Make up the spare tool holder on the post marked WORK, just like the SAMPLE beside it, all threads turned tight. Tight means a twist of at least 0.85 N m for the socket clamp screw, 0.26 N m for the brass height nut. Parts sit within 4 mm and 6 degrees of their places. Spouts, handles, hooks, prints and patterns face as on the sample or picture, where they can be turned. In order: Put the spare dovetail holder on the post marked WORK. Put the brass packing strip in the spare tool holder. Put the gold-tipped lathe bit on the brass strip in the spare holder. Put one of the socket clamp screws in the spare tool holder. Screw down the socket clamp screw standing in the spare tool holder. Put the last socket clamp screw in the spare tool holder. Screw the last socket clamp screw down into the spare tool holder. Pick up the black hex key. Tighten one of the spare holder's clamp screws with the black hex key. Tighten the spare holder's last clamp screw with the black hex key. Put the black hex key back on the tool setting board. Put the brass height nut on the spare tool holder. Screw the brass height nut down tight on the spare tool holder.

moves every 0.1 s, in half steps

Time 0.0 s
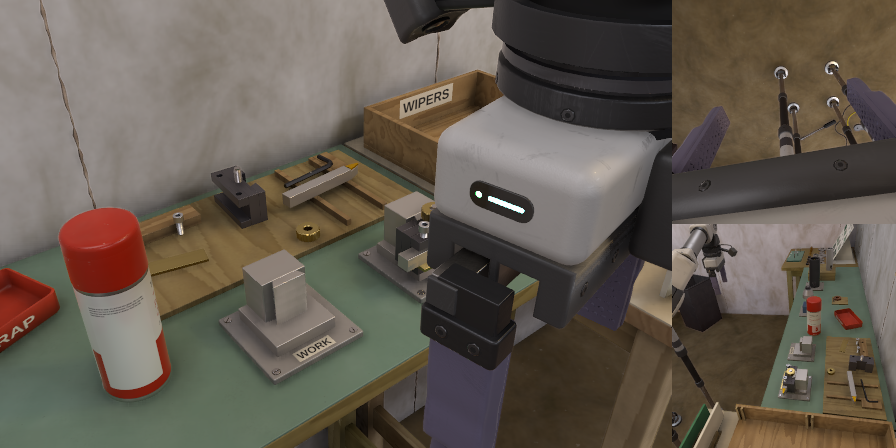C533 R519549294501600500567500574110e584517350

hold
B505501500
B516505500
B532510500
B547514500
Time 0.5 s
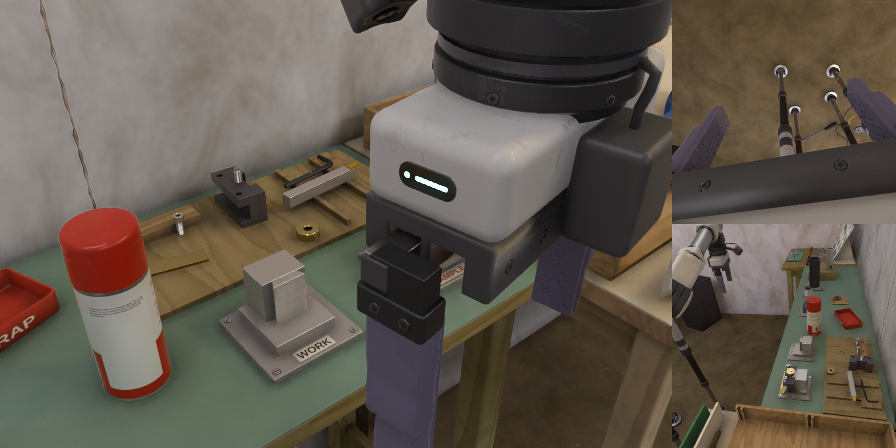C533 R511549297500600500567500574110e579516353

B556516501
B557517501
B551515501
B540512500
B525507500
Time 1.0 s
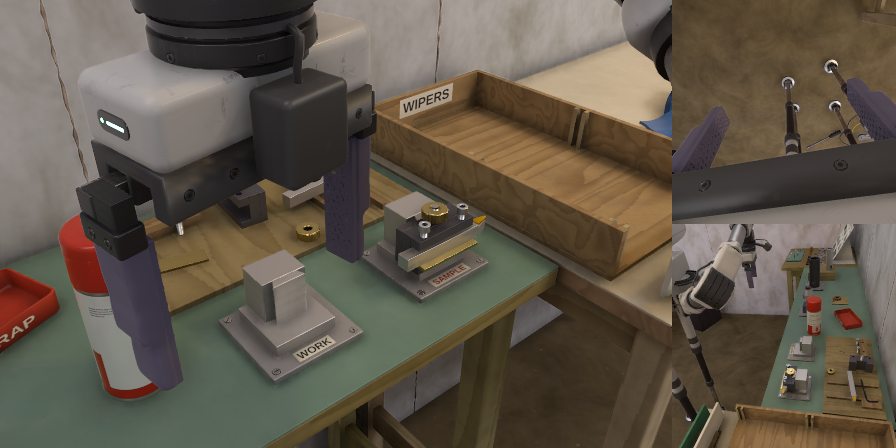C533 R487549309501600500567499575110e554517364

hold
hold
hold
hold
hold
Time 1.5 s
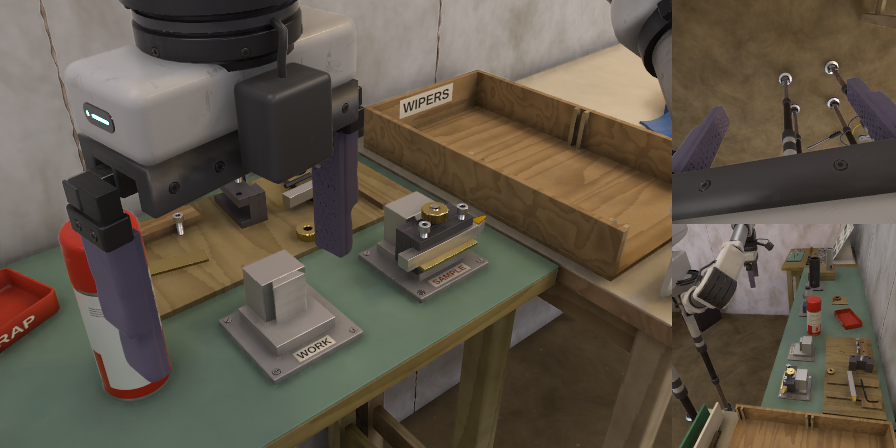C533 R487549309501600500567500575110e552516365

hold
hold
R498504516500518500496
R494510534500540500500
R489514556500562500500
R486518565500576500500
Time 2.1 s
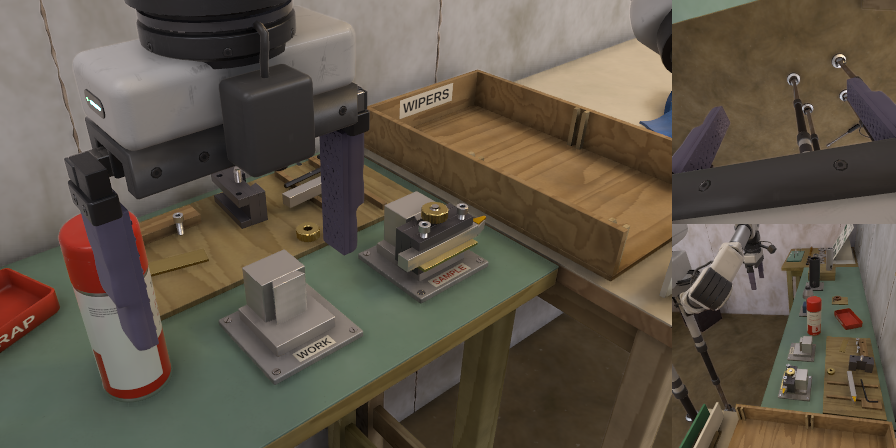C533 R486550315501600500582500557110e557516365

R485520572500584500500
R486520574501586502500e536498493
R487520573503586501500e528502496
R487520573503586501500e516512502
R486520576502586499500e513514506
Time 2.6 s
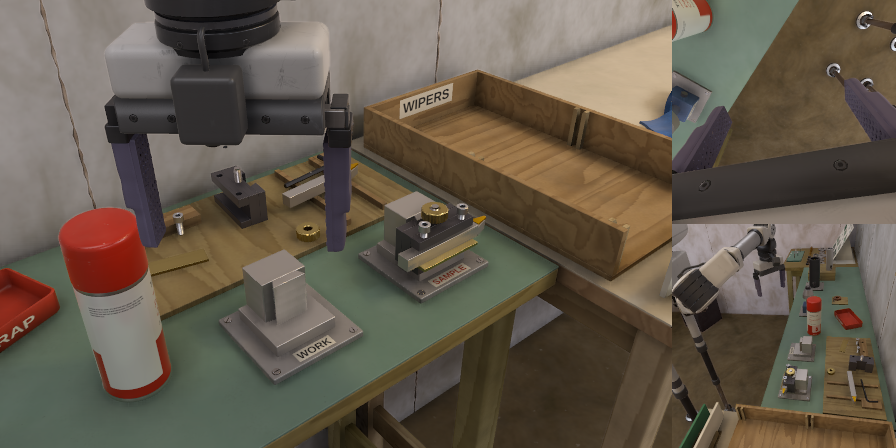C533 R482556333501600500599499486106e565515363

R486520574500584500500
R486520574500586500500e508510503
R487518573501586502500e504512505
R486520574501586502500e503504501
R486520574503586501500e499506503
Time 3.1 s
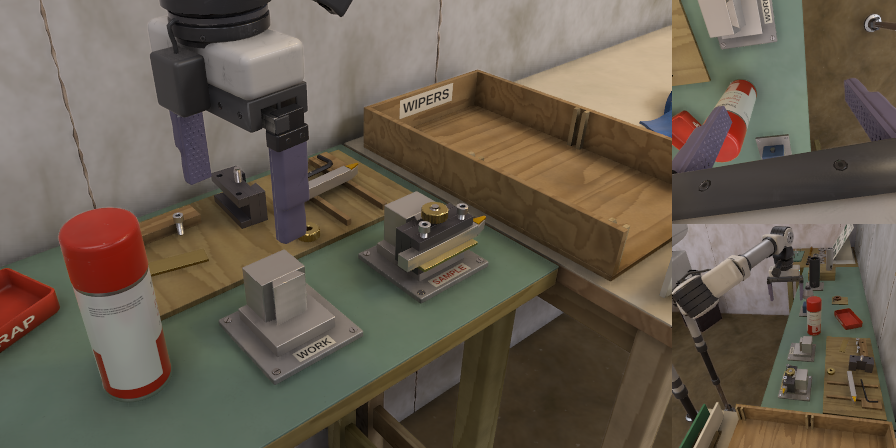C533 R479561352500600499564499423106e567517364

R487520572502586499500e495516508
R487520572500584500500
R486520574500584500500
R486520574503586501500e489506504
R485520572503586501500e485520512
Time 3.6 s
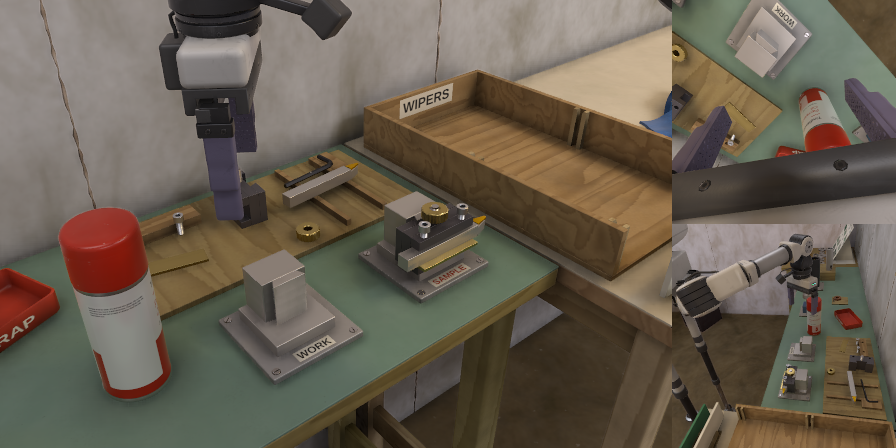C533 R475565370501600500494500400106e564519365

R487522572501586502500e483518511
R487520573500586500500
R487520573500586500500
R486518574501586502500
R486520574503586501500
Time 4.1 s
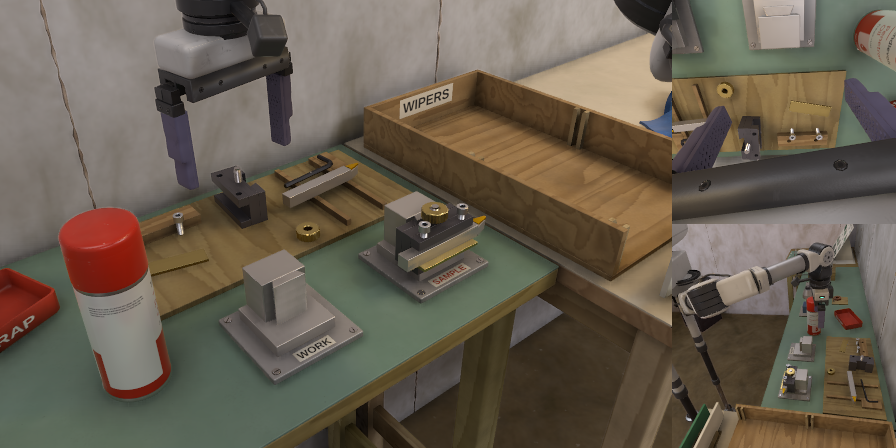C533 R472571388500600499428500431106e559521367

R486520574502586499500
R487520572500584500500
R485520572501584502500
R487520573503586501500
R487520573502586499500
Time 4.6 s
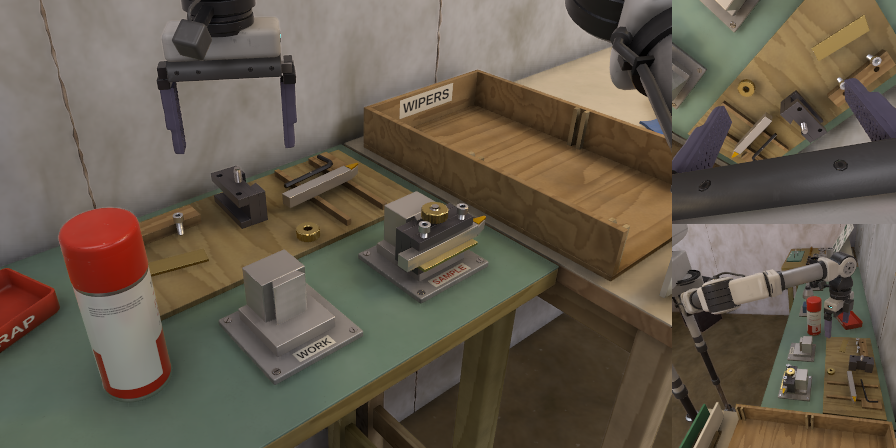C533 R468576407500600500400500498106e550522368

R487520573500586500500
R485520572501586502500
R485522572501586502500
R487524572500584500500
R486532565500578500500
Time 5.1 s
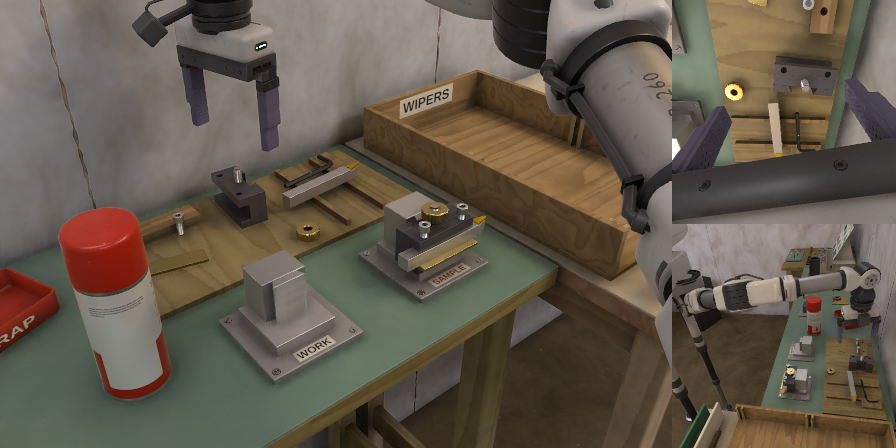C533 R465581425500600499425501566106e535527369

R491540544502556499500
R496542519502530499500
R500528504
hold
R500502500
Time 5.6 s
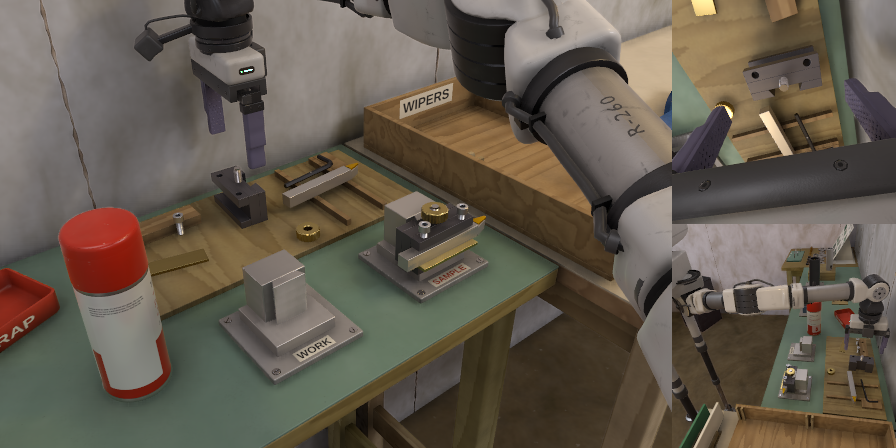C533 R464589431500600500446500584106e530533369

hold
hold
hold
R497516499
R497534499
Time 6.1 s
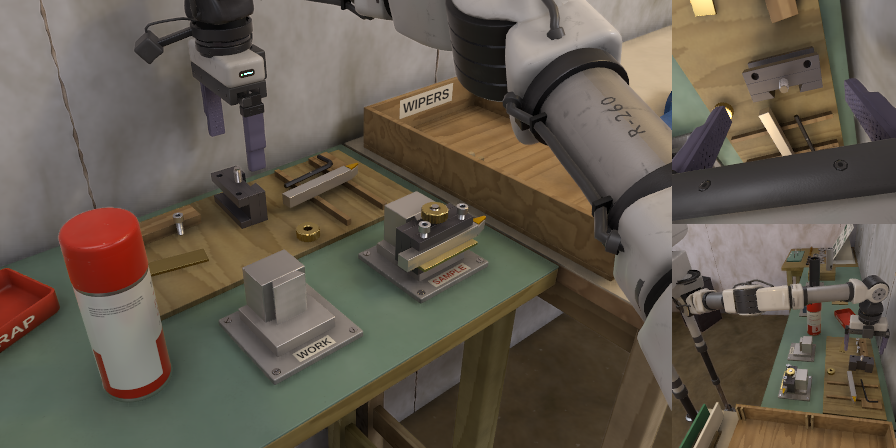C533 R464590430500600500445500584106e530533369

R497552497
R497558497
R497556497500498500500
R498548501
R500538500
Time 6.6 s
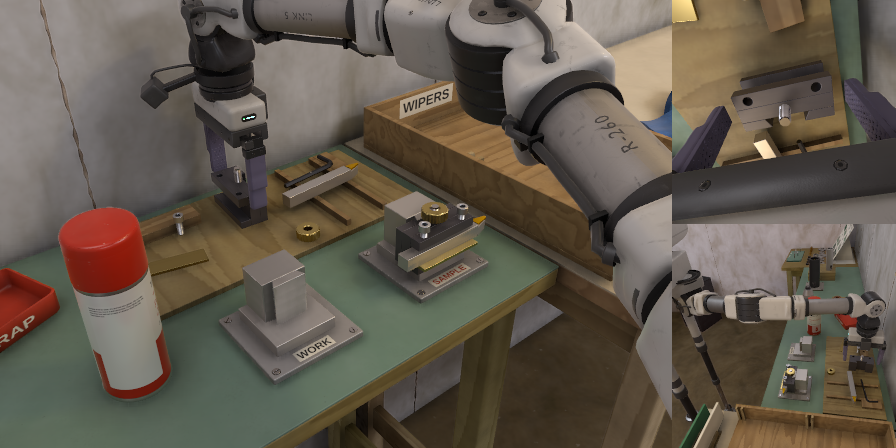C533 R463603430500600500445500583106e531538371

R500532500
R500518500
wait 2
R500500500500500500460
R500500500500500500460
R500500500500500500460
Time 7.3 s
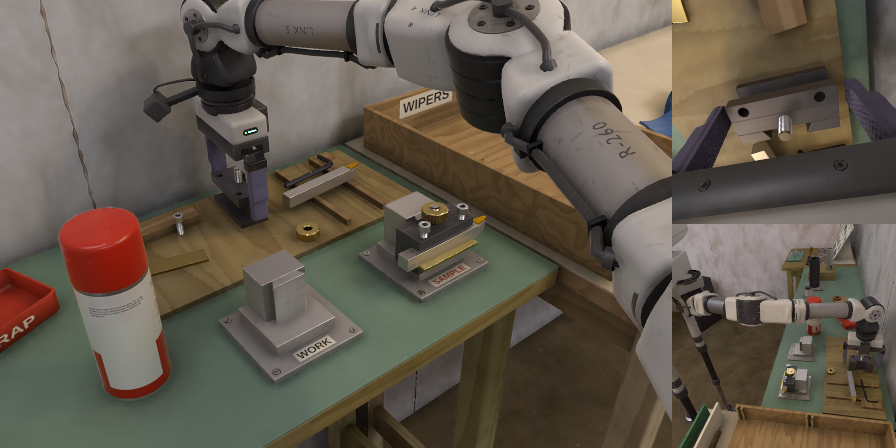C533 R463607430500600500445500583106e531540371

hold
R500500500500500500460
R500500500500500500460
R500500500500500500490
R500500500500500500490
R500500500500500500490
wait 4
R500480500
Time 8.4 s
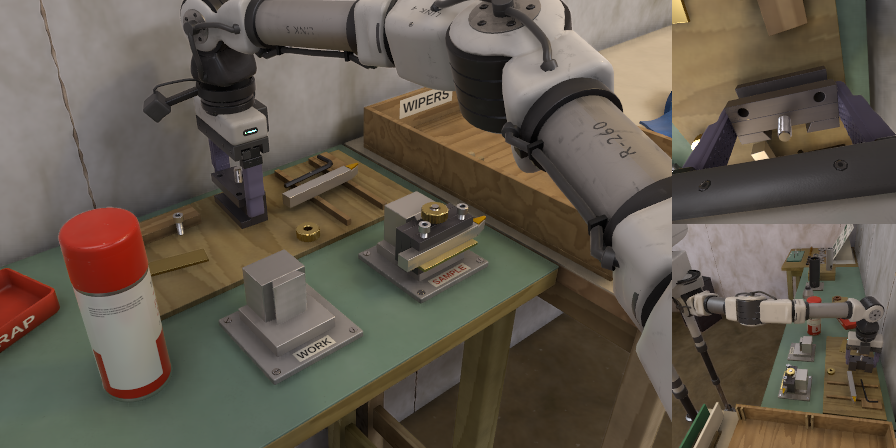C533 R463607430500600500445500583084e531540371

R500458500
R500422500
R502394495501498502500
R505396481501486502500
R514418463500472500500
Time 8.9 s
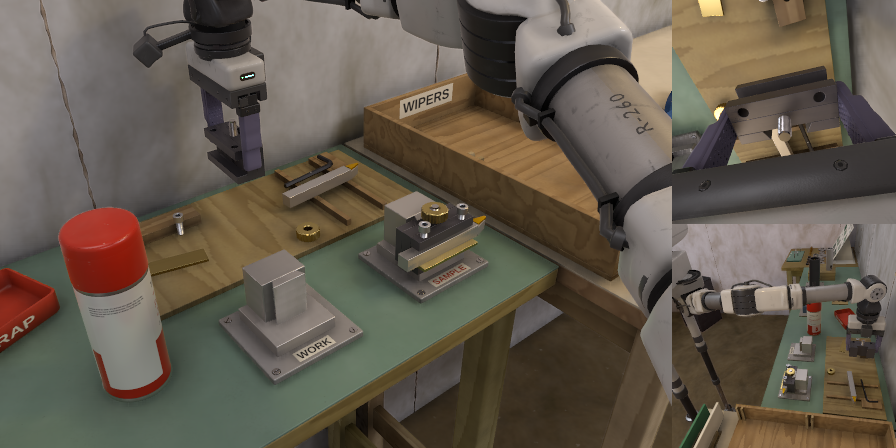C533 R464588428500600500440500580084e532532369

R524454435499450498500
R535478412500432500500
R542492396500418500500
R541494390500414500500e598498499
R541496390500414500500e590514500
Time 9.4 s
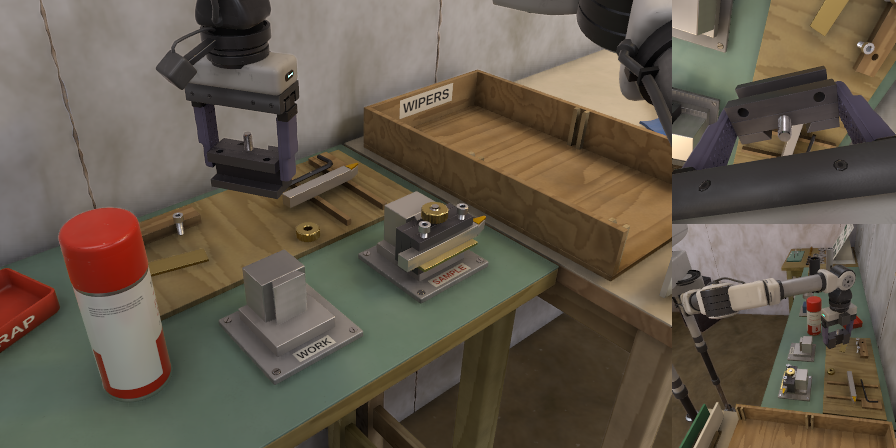C533 R472584405500600500404500529084e553524368

R541498390500414500500e581510494
R543496389499414498500
R541494388499414498500
R541496390500416500500
R538500398500420500500
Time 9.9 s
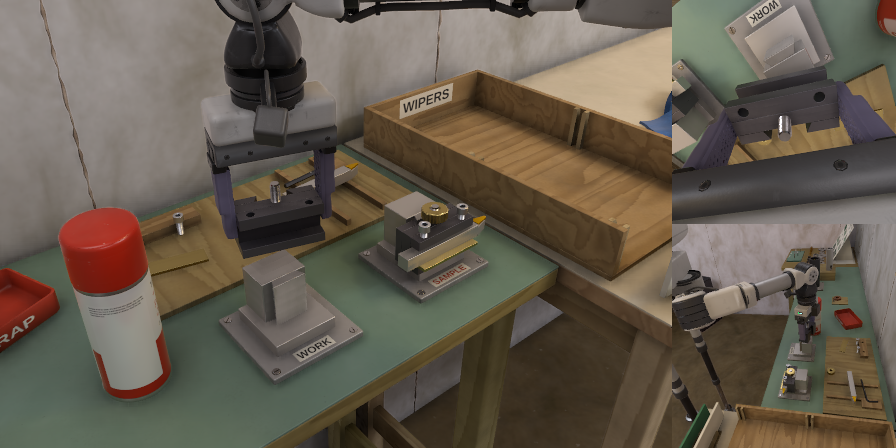C533 R483584377500600501409500458084e571525366

R528512427498442501500
R515522460497466499500
R505520485498486501500
R500506496500494500500
hold
